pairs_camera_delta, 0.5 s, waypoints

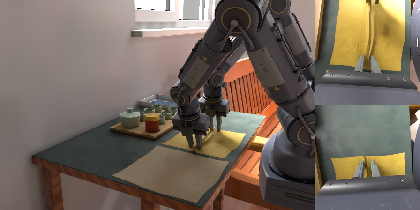R 223 87 1178, 15 85 51, 86 14 -48, 20. L 126 130 1015, 21 77 60, 87 14 -48, 19. Base. Camera 411, 0 -96 -27

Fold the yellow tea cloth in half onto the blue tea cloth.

R: position x=+1 y=+2 z=+1 rotation rx=-0.1 ry=+0.0 rz=-0.1 grip=-12 | L: position x=+2 y=+2 z=-1 rotation rx=-0.1 ry=-0.5 rz=-0.5 grip=-12 | base forward=+0 left=+0 turn_left=+0.0
